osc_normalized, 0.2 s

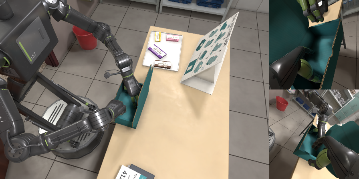R 500 -121 910, 8 8 -99, 7 99 8, 41, tips 15 18 124, 24 74 125, 6 74 125, -10 41 61, -22 40 56. L 524 37 815, 0 -1 -100, -74 68 -1, 93, tips 16 7 124, 24 -100 126, 6 -103 124, -10 -41 64, -22 -40 58. Base. Camera 706 -499 1759, -16 53 -83, 96 29 0

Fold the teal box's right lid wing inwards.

[0.048, -0.111, 0.045, -0.003, 0.009, -0.222, 0.11, 0.000, 0.000, 0.000, 0.000, 0.006, 0.000, 0.000, 0.010, 0.000, 0.000, 0.000, 0.000, -0.002, -0.002, 0.017, 0.000, 0.000, 0.000, 0.000, 0.000, 0.000, -0.91, 0.000, 0.000, 0.000, 0.000, 0.000, 0.000, 0.000, 0.000, 0.000, 0.000, 0.000, 0.000, 0.000, 0.000, 0.000, 0.000, 0.000, 0.000]
